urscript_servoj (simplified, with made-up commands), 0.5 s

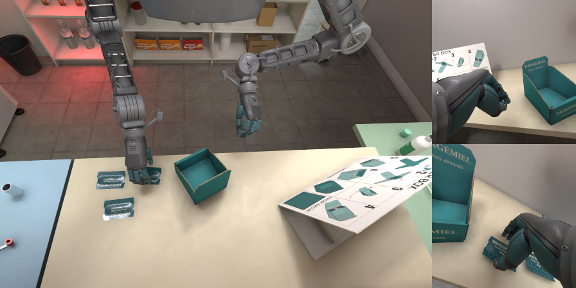R joints -36 14 -12 124 -9 -47 31, 333 -196 38, 7 11 -99, 99 -10 6, 55, tips 15 12 124, 21 83 126, 4 82 126, -12 82 121. L joints -9 51 -74 134 -56 -77 121, 248 115 114, 40 -30 -87, -88 -39 -27, 0, tips 11 -44 121, 21 -49 125, 3 -51 126, -13 -51 121. Torso joints 528. Camera 660 -44 745, -51 10 -86, 9 99 7
right: servoj([-0.6212, 0.2506, -0.2007, 2.1628, -0.1591, -0.8186, 0.5432])
right: rq_move(108)
right: set_thumb([0.015, 0.012, 0.124])
right: set_index([0.021, 0.083, 0.126])
right: set_middle([0.004, 0.082, 0.126])
right: set_ring([-0.012, 0.082, 0.121])
left: servoj([-0.1650, 0.8930, -1.2937, 2.3353, -0.9775, -1.3443, 2.1103])
left: rq_move(255)
left: set_thumb([0.011, -0.044, 0.121])
left: set_index([0.021, -0.049, 0.125])
left: set_middle([0.003, -0.051, 0.126])
left: set_ring([-0.013, -0.051, 0.121])
set_torso([0.528])

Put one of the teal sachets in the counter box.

right: servoj([-0.5955, 0.2499, -0.2053, 2.0885, -0.1440, -0.7894, 0.5401])
right: rq_move(154)
right: set_thumb([0.015, 0.020, 0.124])
right: set_index([0.021, 0.073, 0.126])
right: set_middle([0.004, 0.071, 0.126])
right: set_ring([-0.012, 0.073, 0.122])
left: set_thumb([0.010, -0.043, 0.121])
left: set_index([0.021, -0.048, 0.124])
left: set_middle([0.003, -0.050, 0.125])
left: set_ring([-0.013, -0.051, 0.122])
